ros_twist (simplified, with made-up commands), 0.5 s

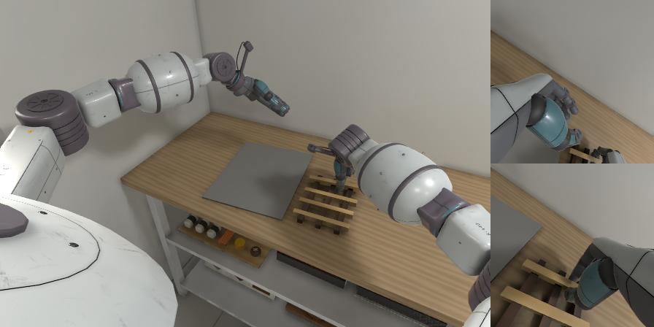R 951 -104 35, 1 1 -100, 100 -7 1, 2, tips 22 43 152, 24 74 154, 9 56 79. L 1003 123 236, 2 -84 -54, -81 -33 48, 30, tips 21 -33 153, 34 -83 155, 9 -83 154. Base. Camera 129 -189 710, 71 37 -60, 43 -90 -6

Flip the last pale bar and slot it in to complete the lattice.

right_twist: {linear: {x: 0.002, y: -0.002, z: -0.009}, angular: {x: 0.09, y: 0.00, z: 0.00}}
right_gripper: {position: 0.000}
right_thumb: {thumb_x: 0.000, thumb_y: 0.000, thumb_z: 0.000}
right_index: {index_x: 0.000, index_y: 0.000, index_z: 0.000}
right_middle: {middle_x: 0.000, middle_y: 0.000, middle_z: 0.000}
left_twist: {linear: {x: 0.000, y: 0.000, z: 0.000}, angular: {x: 0.00, y: 0.00, z: 0.00}}
left_gripper: {position: 0.030}
left_thumb: {thumb_x: 0.000, thumb_y: 0.000, thumb_z: 0.000}
left_index: {index_x: 0.000, index_y: 0.000, index_z: 0.000}
left_middle: {middle_x: 0.000, middle_y: 0.000, middle_z: 0.000}
cmd_vel: {linear: {x: 0.000, y: 0.000}, angular: {z: 0.000}}
